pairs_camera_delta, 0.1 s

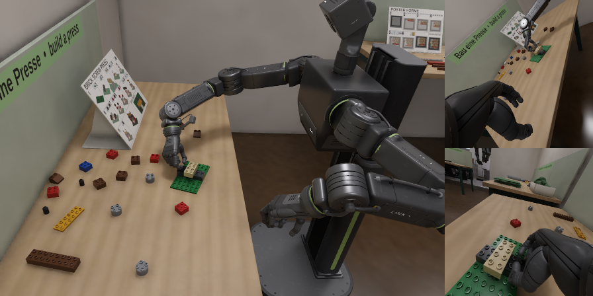R -140 66 1126, 36 84 40, -26 50 -83, 7, tips 14 26 90, 15 53 92, 5 37 62, -8 34 55, -18 33 50. L 133 178 711, -7 82 56, 86 34 -38, 40, tips 12 -13 104, 20 -65 105, 6 -65 105, -9 -34 56, -18 -33 50. Base. Camera 737, 8 -83 -56

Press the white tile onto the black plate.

R: position x=-4 y=-16 z=+5 rotation rx=-0.1 ry=+4.6 rz=+3.9 grip=+10 thumb thumb_x=-1 thumb_y=-8 thumb_z=+0 index index_x=-2 index_y=+8 index_z=+0 middle middle_x=+0 middle_y=+0 middle_z=+0 ring ring_x=+0 ring_y=+0 ring_z=+0 little little_x=+0 little_y=+0 little_z=+0 | L: position x=+0 y=+0 z=+0 grip=-1 thumb thumb_x=+0 thumb_y=+0 thumb_z=+0 index index_x=+0 index_y=+0 index_z=+0 little little_x=+1 little_y=+0 little_z=-1 | base forward=+0 left=+0 turn_left=+0.0
